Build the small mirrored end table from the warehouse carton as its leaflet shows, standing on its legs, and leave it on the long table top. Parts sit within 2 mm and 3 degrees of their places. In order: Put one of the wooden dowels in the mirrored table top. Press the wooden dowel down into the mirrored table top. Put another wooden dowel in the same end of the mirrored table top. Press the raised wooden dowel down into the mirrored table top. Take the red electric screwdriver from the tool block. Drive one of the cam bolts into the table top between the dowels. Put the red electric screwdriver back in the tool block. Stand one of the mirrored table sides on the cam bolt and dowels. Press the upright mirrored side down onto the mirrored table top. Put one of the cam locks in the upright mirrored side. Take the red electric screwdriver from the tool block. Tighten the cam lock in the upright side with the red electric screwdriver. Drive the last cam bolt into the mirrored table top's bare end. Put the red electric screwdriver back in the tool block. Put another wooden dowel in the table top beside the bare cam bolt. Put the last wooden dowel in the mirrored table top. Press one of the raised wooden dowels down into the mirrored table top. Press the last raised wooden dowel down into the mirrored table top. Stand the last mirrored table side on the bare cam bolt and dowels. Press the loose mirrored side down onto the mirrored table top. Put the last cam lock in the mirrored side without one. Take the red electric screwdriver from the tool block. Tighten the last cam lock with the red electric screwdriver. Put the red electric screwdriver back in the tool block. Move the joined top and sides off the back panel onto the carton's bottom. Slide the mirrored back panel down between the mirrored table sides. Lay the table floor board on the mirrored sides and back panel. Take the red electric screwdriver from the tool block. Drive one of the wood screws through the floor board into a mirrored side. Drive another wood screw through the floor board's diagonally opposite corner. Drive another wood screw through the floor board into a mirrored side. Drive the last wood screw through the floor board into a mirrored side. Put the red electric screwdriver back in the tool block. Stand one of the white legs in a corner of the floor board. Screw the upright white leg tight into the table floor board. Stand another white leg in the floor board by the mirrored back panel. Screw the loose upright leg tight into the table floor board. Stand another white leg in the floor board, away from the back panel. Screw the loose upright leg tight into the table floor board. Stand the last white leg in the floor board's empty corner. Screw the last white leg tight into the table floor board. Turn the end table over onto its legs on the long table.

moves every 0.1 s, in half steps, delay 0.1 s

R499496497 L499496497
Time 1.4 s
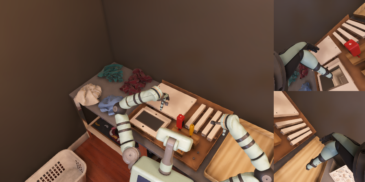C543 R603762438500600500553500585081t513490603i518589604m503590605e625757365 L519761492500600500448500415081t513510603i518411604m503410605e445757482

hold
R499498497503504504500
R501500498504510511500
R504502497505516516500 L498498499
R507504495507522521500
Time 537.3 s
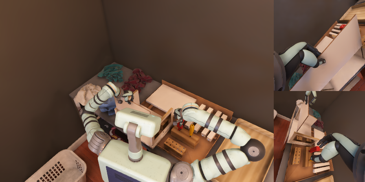C543 R534736436500600500474500597040t513513604i518566606m503566606e598703368 L465747487509600499425506434000t515468604i518457605m505459603e392758477

hold
hold
L499498497t501476489m499510494
L497498496
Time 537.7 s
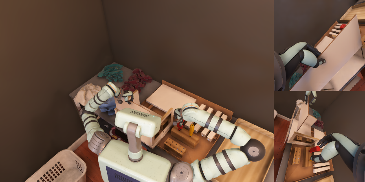C543 R534736436500600500474500597040t513513604i518566606m503566606e598703368 L465747487509600499425506434000t515468604i518457605m505459603e392758477

L497498496
Lt501475488m500508495
L499498497
L499500497
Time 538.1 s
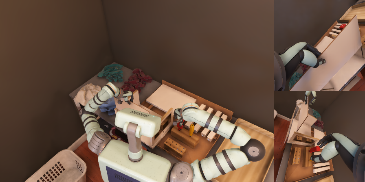C543 R534736436500600500474500597040t513513604i518566606m503566606e598703368 L464747487509600499425506434000t514469604i518458605m505459603e392758477

L499500497m499511493
L499500497
L499500497e508514502
Lm501508495e510514503
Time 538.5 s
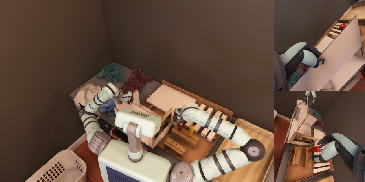C543 R534736436500600500474500597040t513513604i518566606m503566606e598703368 L464749487509600499425506434000t514469604i518458605m503459603e392760477

L501498498m501506496
hold
Lm502505497
hold
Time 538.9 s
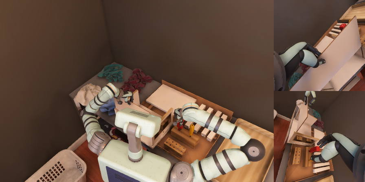C543 R534736436500600500474500597040t513513604i518566606m503566606e598703368 L464749487509600499425506434000t514469604i518457605m502459603e393760477

hold
L499494497m501507496
L499492497
L499488497499500497500
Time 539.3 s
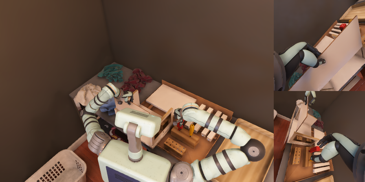C543 R534736436500600500474500597040t513513604i518566606m503566606e598703368 L464748487509600499425506434000t514469604i518457605m502459603e393760477

L500488496
L500490496499502497500
L502492496
L502494496498500499500
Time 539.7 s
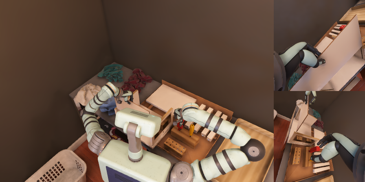C543 R534736436500600500474500597040t513513604i518566606m503566606e598703368 L464747487511599498425507434000t514469604i518457605m502459603e393759477

hold
L499496497t500476488m502506496
hold
hold
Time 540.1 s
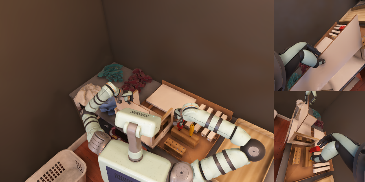C543 R534736436500600500474500597040t513513604i518566606m503566606e598703368 L465747487511599497425506434000t513468604i518457605m502458603e393759477

hold
hold
Lm502508495
hold
